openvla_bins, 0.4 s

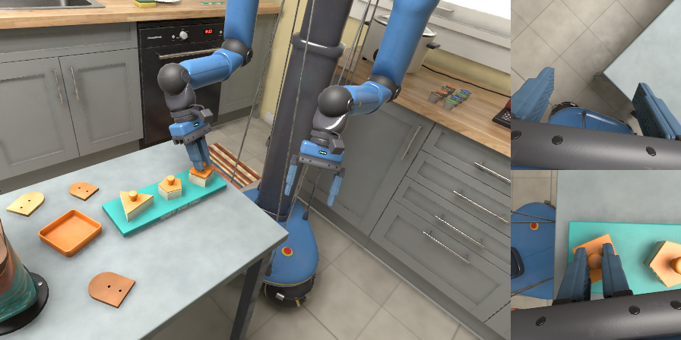R -141 -18 854, 24 89 38, -55 45 -71, 18. L 129 59 768, -23 95 19, -97 -24 5, 94. Camera 610, 16 -77 -61

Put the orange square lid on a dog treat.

127 131 131 128 129 129 109 128 128 128 128 128 128 255
